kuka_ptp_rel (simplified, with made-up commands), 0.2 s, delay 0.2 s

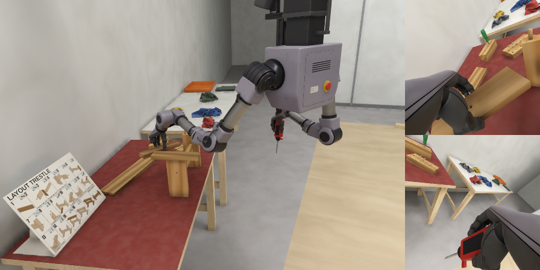R joints -15 1 127 -8 -76 15, 380 -300 180, 0 0 -100, 97 -26 0, 31, tips -7 20 121, 22 61 123, 5 70 125, -14 78 122, -32 66 110. L joints 23 20 84 18 -72 2, 595 412 203, -2 -1 -100, -100 -6 2, 49, tips 15 -14 125, 23 -79 125, 5 -79 125, -12 -43 56, -28 -40 51. Torso joints 577. Base. Camera -752 1049 801, 78 -53 -34, -58 -81 -6

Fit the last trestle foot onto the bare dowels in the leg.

R: GRIP(16.2)
L: PTP_REL {A1 1.75, A2 -1.79, A3 3.03, A4 2.33, A5 -4.80, A6 -5.24}
L: GRIP(34.6)
